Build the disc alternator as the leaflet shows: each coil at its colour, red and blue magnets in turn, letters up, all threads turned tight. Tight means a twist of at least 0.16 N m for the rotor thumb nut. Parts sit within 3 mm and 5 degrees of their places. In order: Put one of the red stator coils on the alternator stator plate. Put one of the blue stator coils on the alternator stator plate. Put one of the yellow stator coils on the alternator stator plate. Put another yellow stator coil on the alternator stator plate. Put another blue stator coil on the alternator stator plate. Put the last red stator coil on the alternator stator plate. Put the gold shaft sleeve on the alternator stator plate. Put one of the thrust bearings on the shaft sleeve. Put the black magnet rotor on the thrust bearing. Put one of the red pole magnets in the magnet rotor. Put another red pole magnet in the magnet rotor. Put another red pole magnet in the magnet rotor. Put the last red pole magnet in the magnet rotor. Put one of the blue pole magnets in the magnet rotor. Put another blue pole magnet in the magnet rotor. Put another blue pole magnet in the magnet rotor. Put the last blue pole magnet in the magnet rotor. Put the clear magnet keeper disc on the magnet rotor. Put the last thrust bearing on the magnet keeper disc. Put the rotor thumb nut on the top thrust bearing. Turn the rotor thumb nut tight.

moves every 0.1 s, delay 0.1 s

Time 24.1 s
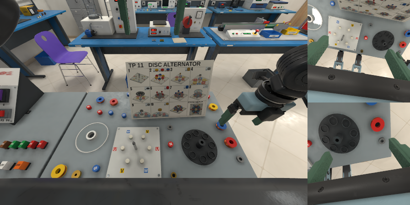C550 R575583297500600500600500500110e638550258 L500523327499600500600501499110e440502293 E500550

R508509499500495500460 L488510505500502500460e485500500
R517519499500490500460 L476522511500504500460e470500499
R524529499500486500460 L464532516500506500460e460500497
R528536500500483500471 L458537518500508500472e457507498
R527542499500482500500 L454541520499509500500e459518502
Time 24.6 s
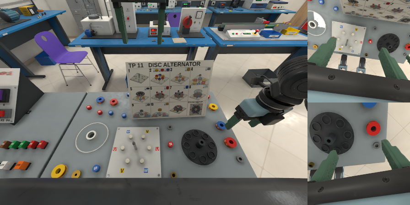C550 R582590297500600500599500513077e641550250 L491531331499600500600501494075e429502293 E500550

R521546499500482500500 L455541520499508500500e461523501
R513547500500487500500 L455541520500508500500
R508545500500494500500 L455540520500508500500
R504535500 L455540520500508500500
R501525499 L455541520500508500500
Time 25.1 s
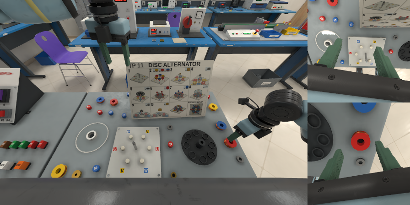C550 R592615297500600499593500538062e644553241 L466554342500600500598500478062e409515293 E500550

R500513500 L455541519500508500500
L454541519500508500500e478520494
L454540520500508500500
L455540520501509500500
L456540520501509500500
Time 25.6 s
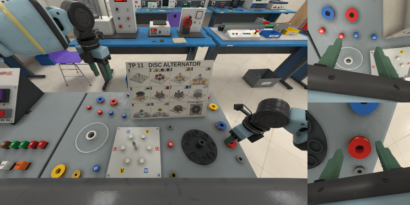C550 R592622297500600500593500538062e643555241 L441576353500600499593500463062e396527291 E500550

L455541519500508500500
R499500499500499500500 L459544518500507500500
L464549516501506501500
R500500500500500500500 L475554512
L485556507
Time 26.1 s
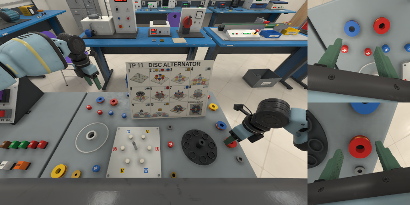C550 R592621297500600500592500539062e643555241 L418600363500600499587500450062e393541290 E500550

L493547504
L498533502e506514502
L501517501e504505501
L501506500
hold
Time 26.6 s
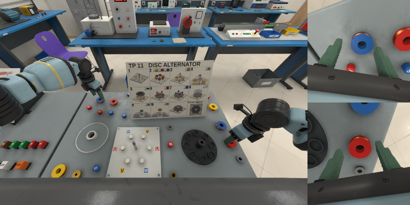C550 R592622297500600500592500538062e643555241 L414622365500600500586500450062e396551292 E500550

hold
R502503497
R503507495
R503506496
R501505499
